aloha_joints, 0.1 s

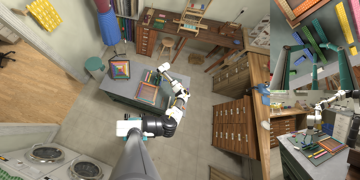R joints 53 42 -64 76 64 -84 19, 628 -351 33, 0 0 -100, 98 18 0, 38, tips 0 -25 199, 22 13 200, -22 12 199. Torso joints 485. Base. Camera 34 -10 1164, 36 0 -93, -1 -100 0
[0.927, 0.731, -1.113, 1.329, 1.117, -1.458, 0.337, 0.22, 0.000, -0.025, 0.199, 0.022, 0.013, 0.200, -0.022, 0.012, 0.199, 0.485, 0.000, 0.000, 0.000]

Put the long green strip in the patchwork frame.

[0.918, 0.723, -1.116, 1.313, 1.108, -1.442, 0.333, 0.17, 0.000, -0.021, 0.199, 0.017, 0.010, 0.200, -0.018, 0.010, 0.199, 0.485, 0.000, 0.000, 0.000]
